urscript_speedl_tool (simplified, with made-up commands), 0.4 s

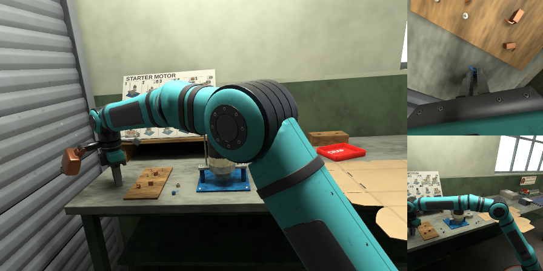R -324 366 762, 0 100 0, 59 0 -81, 10. Camera 385, -2 28 96, 100 8 0

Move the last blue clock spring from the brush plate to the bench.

speedl(in_tool([0.000, 0.001, 0.006, 0.02, -0.01, 0.00]), a=5)
rq_move(208)
